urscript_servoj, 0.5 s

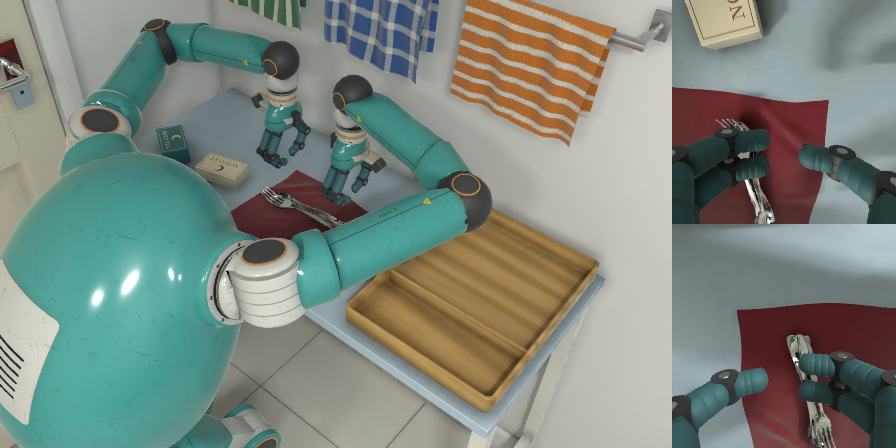R joints 119 49 -67 107 -83 97 81, 462 -41 75, -1 0 -100, -100 -8 1, 23, tips 0 -21 130, 12 19 130, -12 19 130. L joints 112 66 -62 119 -82 97 83, 451 135 78, 0 0 -100, 100 7 0, 21, tips 0 20 130, 12 -18 130, -12 -18 130. Torso joints 307. Base. Camera -295 -759 966, 52 52 -68, 71 -70 1
servoj([2.0683, 0.8615, -1.1670, 1.8732, -1.4559, 1.6889, 1.4074]) # right
rq_move(209) # right
set_thumb([0.000, -0.021, 0.130]) # right
set_index([0.012, 0.019, 0.130]) # right
set_middle([-0.012, 0.019, 0.130]) # right
servoj([1.9608, 1.1535, -1.0812, 2.0701, -1.4290, 1.6913, 1.4531]) # left
rq_move(212) # left
set_thumb([0.000, 0.020, 0.130]) # left
set_index([0.012, -0.018, 0.130]) # left
set_middle([-0.012, -0.018, 0.130]) # left
set_torso([0.307])
set_base([0.000, 0.000, 0.0000])

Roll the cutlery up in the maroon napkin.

servoj([2.0643, 0.8752, -1.1664, 1.8752, -1.4608, 1.6898, 1.4001]) # right
set_middle([-0.012, 0.019, 0.131]) # right
servoj([1.9610, 1.1480, -1.0821, 2.0690, -1.4325, 1.6896, 1.4567]) # left
set_thumb([0.000, 0.021, 0.129]) # left
set_middle([-0.012, -0.019, 0.130]) # left
